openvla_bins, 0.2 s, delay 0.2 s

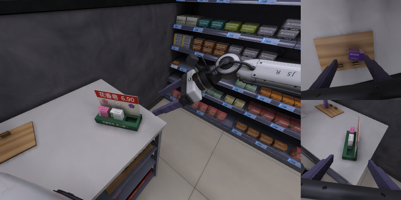R 37 8 483, -71 39 59, 24 -65 72, 108. L -696 134 418, -4 75 66, -74 42 -52, 83. Base. Head 19 42. Camera 517, 0 -74 -67

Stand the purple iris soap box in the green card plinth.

128 128 128 128 128 128 216 127 129 129 128 128 128 166 128 128 128 128 128
